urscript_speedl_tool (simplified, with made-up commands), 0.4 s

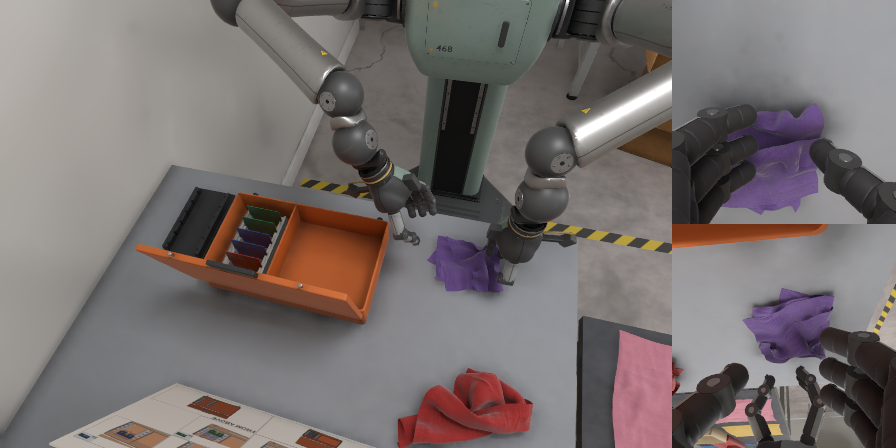R 94 760 500, 48 87 -16, 30 1 95, 50, tips 0 -35 145, 23 33 147, 0 33 147, -23 33 147. L 261 834 441, -4 100 3, -21 2 -98, 36, tips 0 27 145, 23 -27 146, 0 -26 147, -23 -27 147. Base. Camera 896, -7 83 55, 100 9 0

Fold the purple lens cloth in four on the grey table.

right: speedl(in_tool([0.000, 0.000, 0.000, 0.00, 0.00, 0.00]), a=5)
right: rq_move(154)
right: set_thumb([0.000, 0.000, 0.000])
right: set_index([0.000, 0.000, 0.000])
right: set_middle([0.000, 0.000, 0.000])
right: set_ring([0.000, 0.000, 0.000])
left: speedl(in_tool([0.001, -0.007, 0.053, 0.03, -0.07, -0.10]), a=5)
left: rq_move(178)
left: set_thumb([0.000, 0.006, 0.001])
left: set_index([0.000, 0.000, 0.000])
left: set_middle([0.000, 0.000, 0.000])
left: set_ring([0.000, 0.000, 0.000])
set_base([0.000, 0.000, 0.000])
